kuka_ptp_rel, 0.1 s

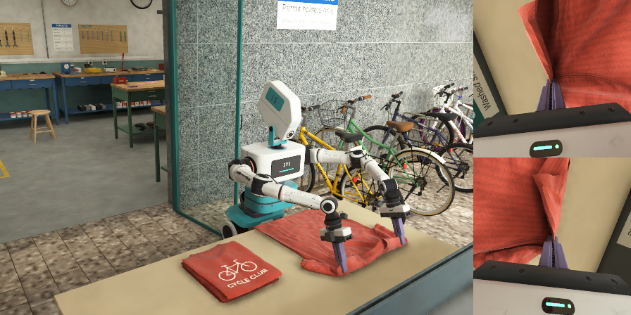R joints 97 20 -105 51 -89 65 -58, 717 -203 832, 39 0 -92, 92 0 39, 3. L joints 99 19 -111 50 -84 63 -58, 718 197 831, 39 0 -92, -92 0 -39, 3. Torso joints 237. Base. Camera 1612 -1411 1741, -77 57 -30, 59 81 2

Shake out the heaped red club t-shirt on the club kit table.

R: PTP_REL {A1 -0.11, A2 -0.12, A3 0.03, A4 -0.30, A5 0.04, A6 -0.05, A7 -0.17}
R: GRIP(0.4)
L: PTP_REL {A1 -0.05, A2 -0.09, A3 -0.06, A4 -0.11, A5 -0.09, A6 -0.11, A7 0.01}
L: GRIP(0.0)
